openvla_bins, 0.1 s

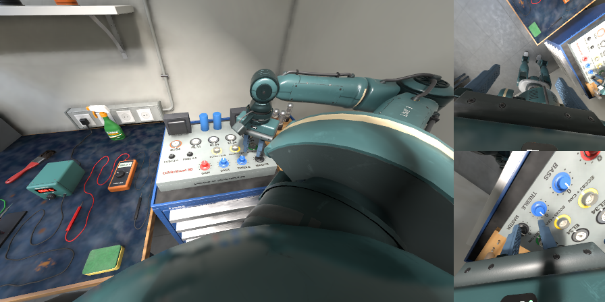R 84 -3 499, -1 72 70, -87 -34 34, 34. L -344 -41 -5, 0 71 70, 65 -53 54, 110. Base. Head -49 44. Camera 458, 0 -71 -70

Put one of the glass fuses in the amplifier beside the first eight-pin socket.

136 128 128 128 154 152 48 128 128 128 128 128 128 255 128 128 128 128 128
